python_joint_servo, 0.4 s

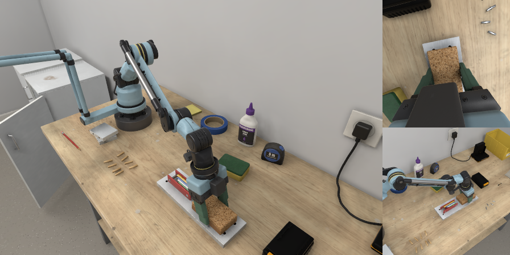R joints 11 56 116 3 76 -11, 576 -99 36, 25 0 -97, 0 -100 0, 63. Camera 856 -410 596, -62 54 -57, 66 75 -2
arm.servo_j([0.188, 0.971, 2.017, 0.052, 1.323, -0.190])
arm.gripper.move(0.063)

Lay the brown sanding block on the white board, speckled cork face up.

arm.servo_j([0.185, 0.970, 2.018, 0.045, 1.321, -0.187])
arm.gripper.move(0.090)
